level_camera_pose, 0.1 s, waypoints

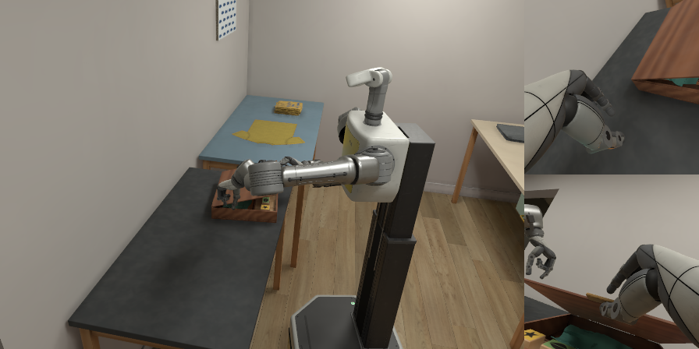R 124 951 1832, -77 41 -49, -49 -87 2, 8, tips 16 33 134, 17 68 136, 7 47 80, -11 43 71. L -98 940 1509, 0 100 0, 79 0 -61, 17, tips 15 -27 135, 16 -74 136, 7 -47 80, -11 -44 71. Base. Camera 1118, 2 46 89, 100 -4 0
R531738708423541451451413502008t500500500i500500500m500500500r500500500 L476735627500600500579500439017t500500500i500500500m500500500r500500500 B500500500

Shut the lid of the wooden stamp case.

R534753708422536449457410502006t501503500r500501500 L475735627500600500579500439017t499501499i500500499r500500499
